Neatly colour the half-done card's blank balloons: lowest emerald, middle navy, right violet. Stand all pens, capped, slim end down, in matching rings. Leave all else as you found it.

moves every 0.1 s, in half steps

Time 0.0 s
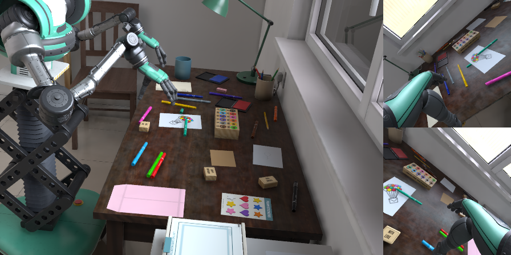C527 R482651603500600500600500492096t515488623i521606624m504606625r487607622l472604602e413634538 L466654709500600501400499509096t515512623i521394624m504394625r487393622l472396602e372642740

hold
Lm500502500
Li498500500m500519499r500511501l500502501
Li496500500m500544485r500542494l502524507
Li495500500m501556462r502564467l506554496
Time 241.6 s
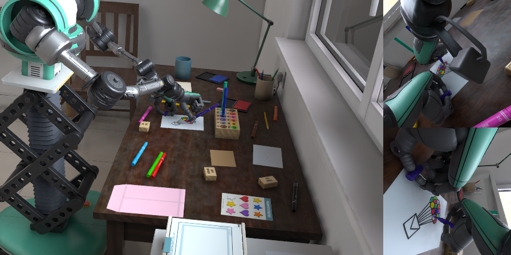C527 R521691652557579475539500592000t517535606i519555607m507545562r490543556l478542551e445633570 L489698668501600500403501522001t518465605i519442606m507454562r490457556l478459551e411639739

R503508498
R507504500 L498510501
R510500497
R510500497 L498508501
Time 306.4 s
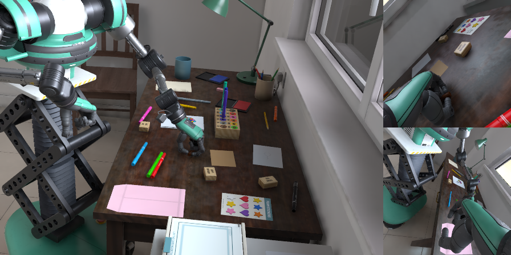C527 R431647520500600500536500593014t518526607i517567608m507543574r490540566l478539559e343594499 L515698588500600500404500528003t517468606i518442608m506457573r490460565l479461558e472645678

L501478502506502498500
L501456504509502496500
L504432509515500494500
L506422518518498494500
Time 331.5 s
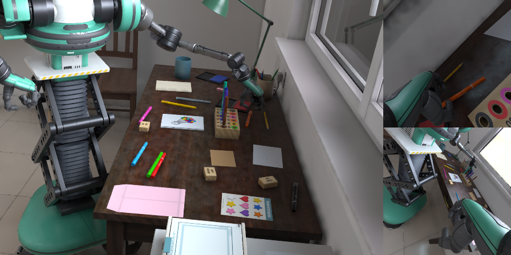C527 R384647551500600500574500567014t518526607i517567608m507543574r490540566l478539559e296593573 L579686676493600502403493523014t517474606i517432608m506456574r490460566l479461559e486630725

hold
hold
L500500500
Lt500499500i500501500
L499506496
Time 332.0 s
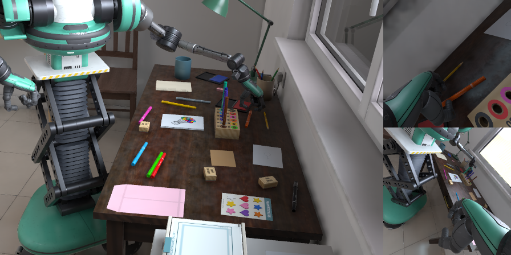C527 R384647551500600500574500567014t518526607i517567608m507543574r490540566l478539559e296593573 L579687677493600502403493523014t517473606i517433608m506457574r490460566l479461559e486630725

L499512488
L498522484
L498530484
L496532488
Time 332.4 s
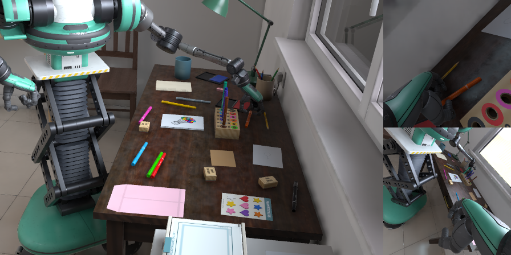C527 R384647551500600500574500567014t518526607i517567608m507543574r490540566l478539559e296593573 L579691674493600502403493523013t517473606i517433608m506457574r490460566l479461559e487631723

L497528492
L500522497
L500518500
L500510500
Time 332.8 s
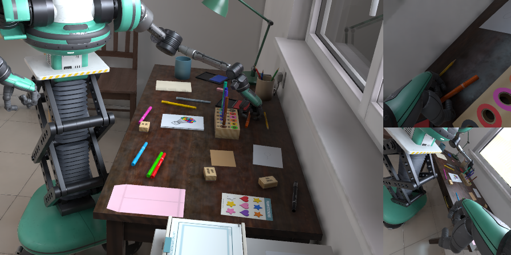C527 R384647551500600500574500567014t518526607i517567608m507543574r490540566l478539559e296593573 L579696673493600502403493523013t517473606i517434607m506457574r490460566l479461559e487633721

hold
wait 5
Lt500497500i500503501
Lt500496500i500504501
Lt500496500i501505500
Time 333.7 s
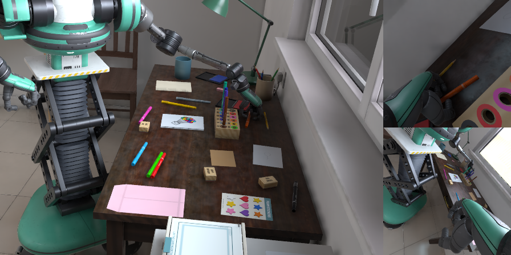C527 R384647551500600500574500567014t518526607i517567608m507543574r490540566l478539559e296593573 L579696673494600502403494523011t518472606i517435608m506457574r490460566l479461559e487633721

L498502501t500497500i501505500
Lt500498500i501505500
Lt500498500i500504501
Lt500498500i500504501
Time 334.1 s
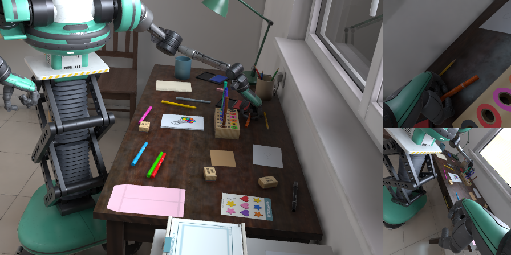C527 R384647551500600500574500567014t518526607i517567608m507543574r490540566l478539559e296594573 L579696673494600502403493523004t518468606i519441608m506457574r490460566l479461559e487633721

Lt500497500i500504500
Lt500499500i500501500
Lt501498498i501503498m500500499r500500499
Lt501494496i501506496m500500497r500500497l501500497
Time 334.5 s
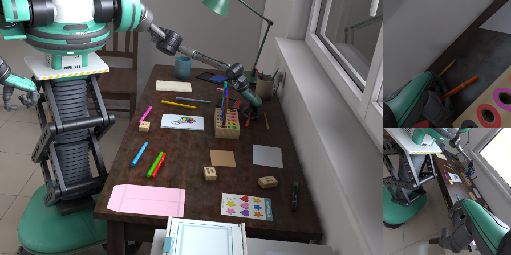C527 R384647551500600500574500567014t518526607i517567608m507543574r490540566l478539559e296593573 L579696673494600502403493523002t518467607i519443608m506457574r490460566l479461559e487633721

Lt501492495i502508495
Lm500500497r500500497
Lt500492496i501509496m500500497r500500497l501500498
Lm500500497r500500497l500500498
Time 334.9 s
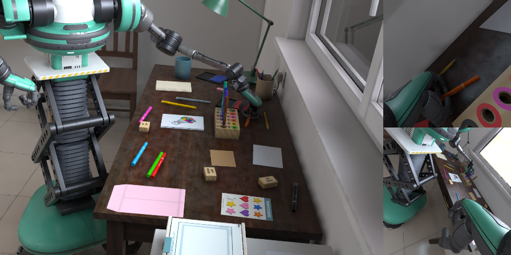C527 R384647551500600500574500567014t518526607i517567608m507543574r490540566l478539559e296593573 L578696673493600502403493523000t518465605i520444607m506456571r490460563l479461556e487633721

Lt500492497i501509496m500500497r500500497l500500498
Lm500500497r500500497l500500498
L500498500
L500488500m500500497r500499498l500499498
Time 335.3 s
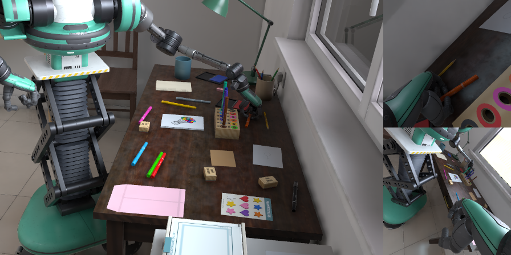C527 R384647551500600500574500567014t518526607i517567608m507543574r490540566l478539559e296593573 L578696673493600502403493523000t518465606i519444608m506456567r491460559l479461554e486633721

L500472500
L501454502
L500442500498500501500m500499498r499499499l500499499
L500436493500500503500
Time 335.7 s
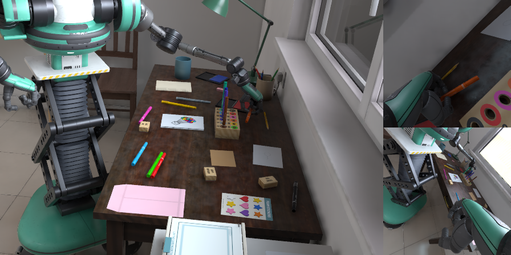C527 R384647551500600500574500567014t518526607i517567608m507543574r490540566l478539559e296593573 L578688673493600502403493523000t517465606i519444608m506456564r490459558l479460552e487631723

L498430487502500506500
L491424477501500509500r500499499l500499499
L483418466501500509500
L472416454501500509500
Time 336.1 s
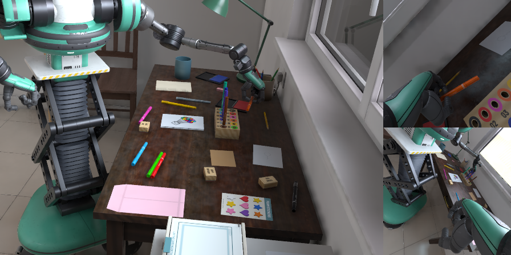C527 R384647551500600500574500567014t518526607i517567608m507543574r490540566l478539559e296593573 L576673668489599502403488523000t517465606i519444608m506455563r490458556l478458551e490627723

L462418444503500510500e530470493
L452426433501502509500e530468491
L446436428503502508500
L441446424502500506500
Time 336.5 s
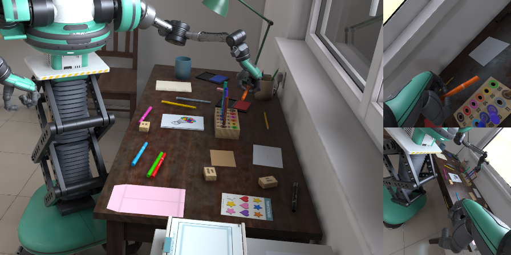C527 R384646551500600499574500567014t518526607i517567608m507543574r490540566l478539559e296593573 L567658655483598504404483524000t517465606i519444608m506455563r490458556l478458551e496621721

L437454422503500505500
L432462418e535462477
L431470417e537454476
L431480417501500502500e539446472
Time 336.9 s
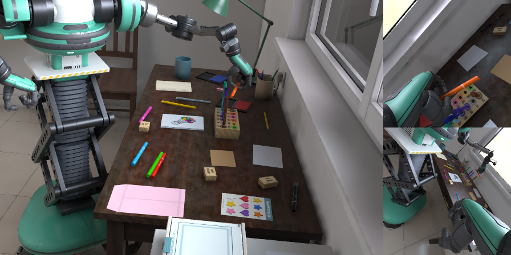C527 R384647551500600500574500567014t518526607i517567608m507543574r490540566l478539559e296594573 L554650638481598506405480523000t517465606i519444608m506455563r490458556l478458551e503614717

L431486417e540444464
L430494420500500500500e530484452
L429500418499500498500
L427508415498502497500
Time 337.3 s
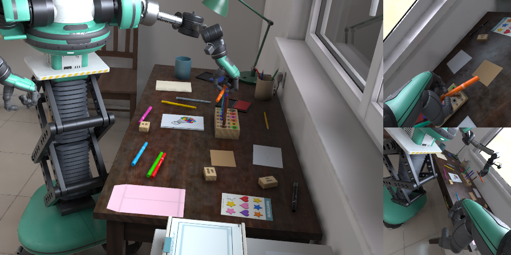C527 R384647551500600499574500567014t518526607i517567608m507543574r490540566l478539559e296593573 L539649622481598507405480523000t517465606i519444608m506455563r490458556l478458551e509611707

L424516414499502496500
L424526417499502496500
L426534420498500494500
L429548428499500491500
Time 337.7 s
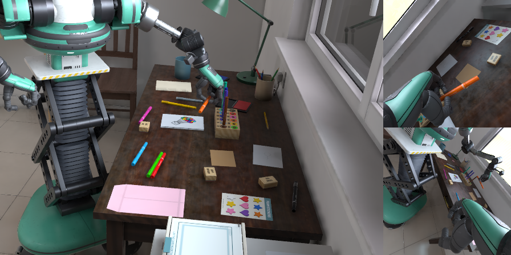C527 R384647551500600500574500567014t518526607i517567608m507543574r490540566l478539559e296594573 L525654605485599507404483523000t517465606i519444608m506455563r490458556l478458551e508624690

L435560436497500490500
L443570447496500491500
L452574460493500490500
L464572474494502492500e480526490
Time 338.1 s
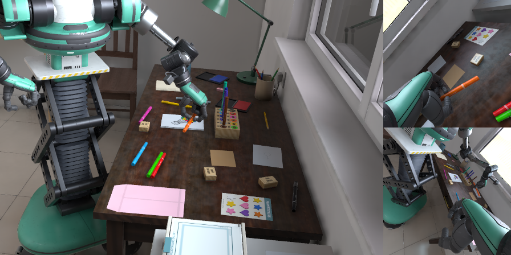C527 R384647551500600500574500567014t518526607i517567608m507543574r490540566l478539559e296594573 L513668594491600505403490523000t517465606i519444608m506455563r490458556l478458551e502633680

L474568484494502492500e484520499
L484560492495500493500e485516503
L489556498495500493500t501493497i502509494r500499499e485518506
L494548502497500495500e483520510
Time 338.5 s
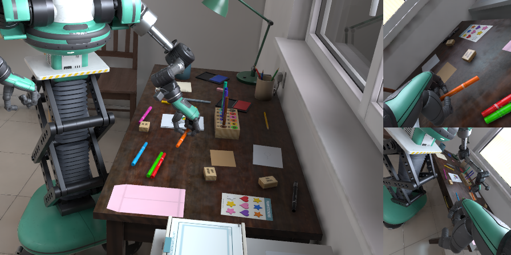C527 R384647551500600499574500567014t518526607i517567608m507543574r490540566l478539559e296593573 L510681591497600502403496524000t517465606i519444608m506455563r490458556l478458551e499637681

L495544503497500495500
L498536504
L499534506498500497500
L501532504
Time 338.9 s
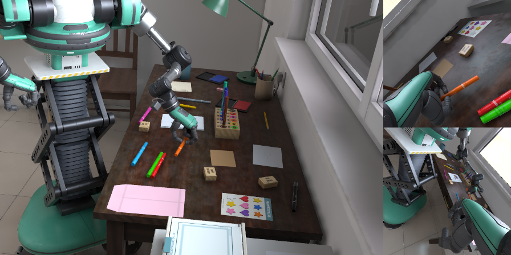C527 R384647551500600500574500567014t518526607i517567608m507543574r490540566l478539559e296594573 L509689592499600501403499524001t518465606i519444608m506455563r490457556l478458551e497640682

L501530502499500498500
L500528500
L498524501
hold
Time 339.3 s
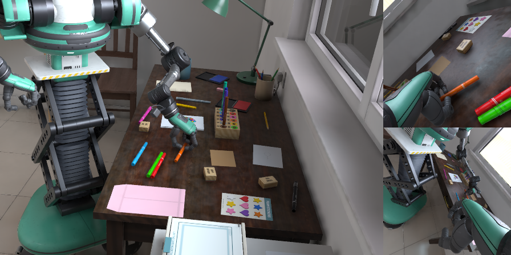C527 R384647551500600500574500567014t518526607i517567608m507543574r490540566l478539559e296594573 L509695592500600500403500524001t518465606i519444608m506455563r490457556l478458551e495641683

L500504500
hold
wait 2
L500502500
L502504499
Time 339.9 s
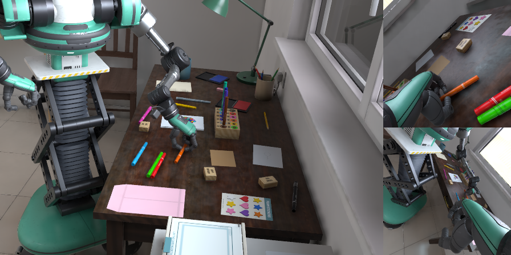C527 R384647551500600500574500567014t518526607i517567608m507543574r490540566l478539559e296594573 L509696592500600500403500523001t518465606i519444608m506455563r490457556l478458551e495642683

hold
L500502500
hold
hold
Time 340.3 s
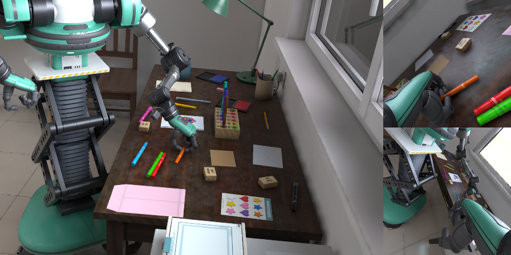C527 R384647551500600500574500567014t518526607i517567608m507543574r490540566l478539559e296594573 L509697592500600500403500523001t518465606i519444608m506455563r490457556l478458551e495642683

L500498500
hold
Lt501495498i502507496
Lt500498500i500502499
Lt500501500i500499500
Lt500501500i499498500
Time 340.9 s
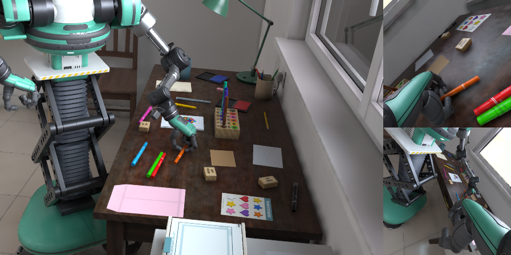C527 R384647551500600500574500567014t518526607i517567608m507543574r490540566l478539559e296594573 L509697592500600500403500523002t518466607i519444608m506455563r490457556l478458551e495642683

Lt500502500i500498500
Lt500503500i500498500
L500500500t500507501i499493499m500501502r500501502l500501501
Lt500507501i499491500m500501506r500501504l500502504
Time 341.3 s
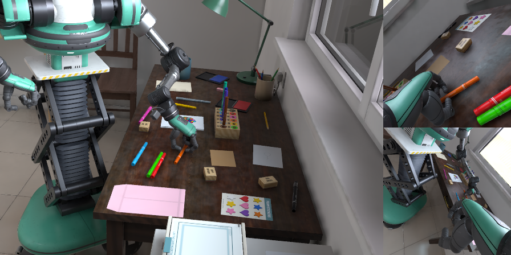C527 R384647551500600500574500567014t518526607i517567608m507543574r490540566l478539559e296594573 L509697592500600500403500523007t518470607i519440608m506456563r490457556l478458551e495642683

Lt500504500m500502507r500502507l501503504
Lm500501507l501501505
Lm500500505r500501503
Lm500499504r500500502l500500503
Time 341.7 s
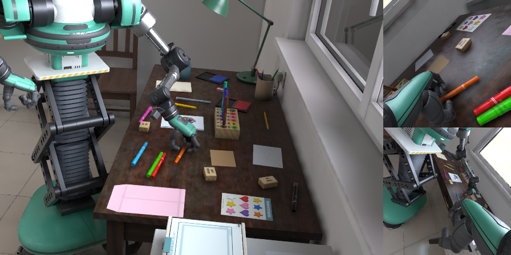C527 R384647551500600500574500567014t518526607i517567608m507543574r490540566l478539559e296594573 L509697592500600500403500523014t518474607i518433608m506457572r490459563l479461556e495642683

Lr500500502l500501502
Lt499500500l500500502
Lr500500502
L500496500r500500502l500500501
L500480500
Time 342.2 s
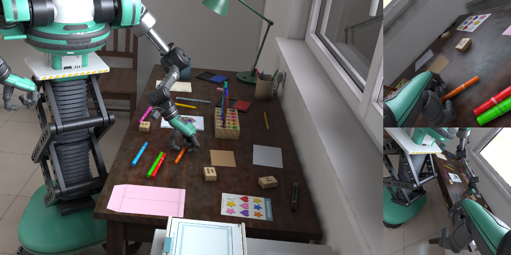C527 R384647551500600500574500567014t518526607i517567608m507543574r490540566l478539559e296594573 L509697592500600500403500524014t517474607i518433608m506456574r490460565l478461559e495642683

L500462500500500503500
L501458502501502512500
L502462503501504522500
L505466504500506532500
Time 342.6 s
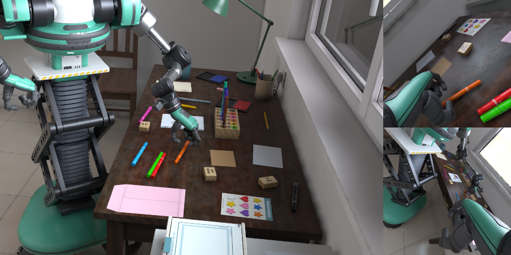C527 R384647551500600500574500567014t518526607i517567608m507543574r490540566l478539559e296594573 L509689592492600500403492525014t517474607i518433608m506456574r490460566l478461559e497640683

L505468507498508536500
L503470510498510538500
L501472512497510537500
L499472513494512536500
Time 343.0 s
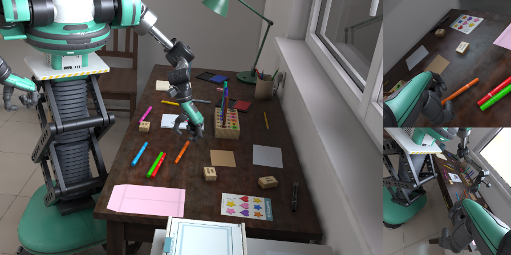C527 R384647551500600500574500567014t518526607i517567608m507543574r490540566l478539559e296594573 L509683594467595499410469531014t517474607i518433608m506456574r490460566l478461559e500636687

L499472516491512536500
L498472518488512538500
L497474520487512537500
L495474521484512533500
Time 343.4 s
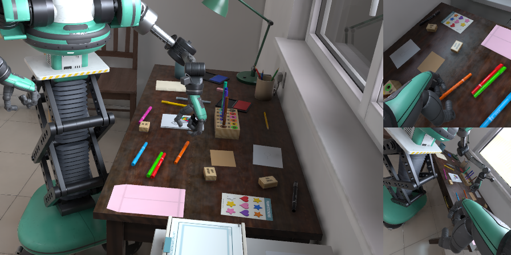C527 R384647551500600500574500567014t518526607i517567608m507543574r490540566l478539559e296594573 L507676597445583495423451542014t517474607i518433608m506456574r490460566l478461559e501633693

L492474523482512533500
L490474524479512532500
L491474526478510531500
L491474526474510529500
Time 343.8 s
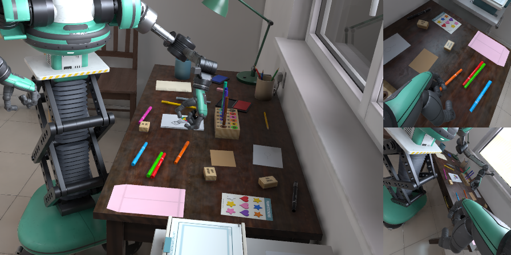C527 R384647551500600500574500567014t518526607i517567608m507543574r490540566l478539559e296594573 L505670601428568489439444555014t517474607i518433608m506456574r490460566l478461559e500632701

L490474527473508527500
L488474528471508525500
L487474529469506522500
L487474529466504522500
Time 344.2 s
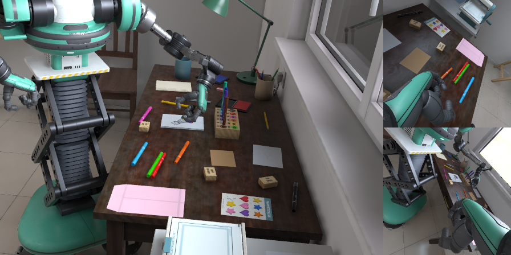C527 R384647551500600500574500567014t518526607i517567608m507543574r490540566l478539559e296594573 L503665606418554482450447568014t517474607i518433608m506456574r490460566l478461559e495633710

L487474529465504520500
L487472529463502517500
L484472529463500514500
L484472529463496510500
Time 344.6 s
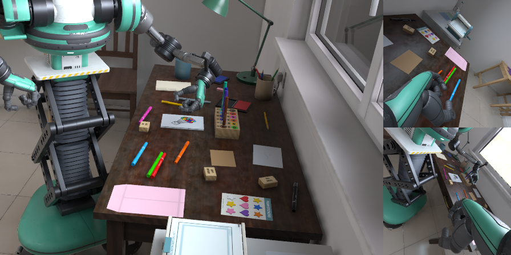C527 R384647551500600500574500567014t518526607i517567608m507543574r490540566l478539559e296594573 L499658612412536470457463582014t517474607i518433608m506456574r490460566l478461559e484639716

L484470529461494508500
L485470528462492505500
L485470528463492504500
L489474525466490500500
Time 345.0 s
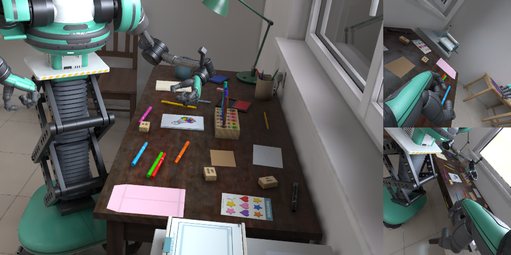C527 R384647551500600500574500567014t518526607i517567608m507543574r490540566l478539559e296594573 L497652617413526459453481586014t517474607i518433608m506456574r490460566l478461559e470645720

L491476521470490499500
L492480516477490499500
L493486510484492499500
L496492505492496499500
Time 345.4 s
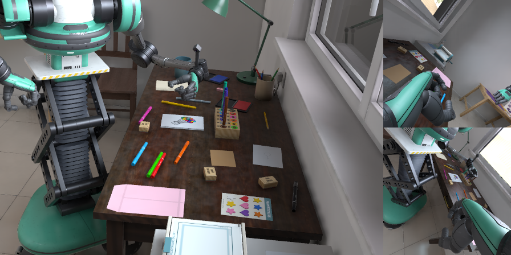C527 R384647551500600500574500567014t518526607i517567608m507543574r490540566l478539559e296594573 L495647621417518447446499584014t517474607i518433608m506456574r490460566l478461559e459648721

hold
hold
hold
B499501504
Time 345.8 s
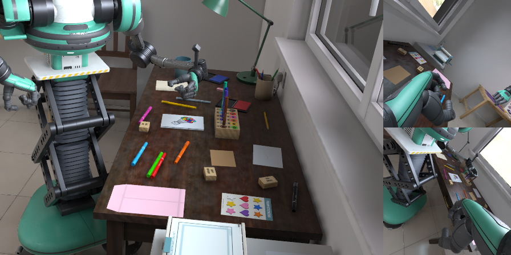C527 R384647551500600500574500567014t518526607i517567608m507543574r490540566l478539559e296594573 L495647621417518447446500584014t517474607i518433608m506456574r490460566l478461559e458649721

L500500500 B496504516
B492508532
B487512547
B484515559
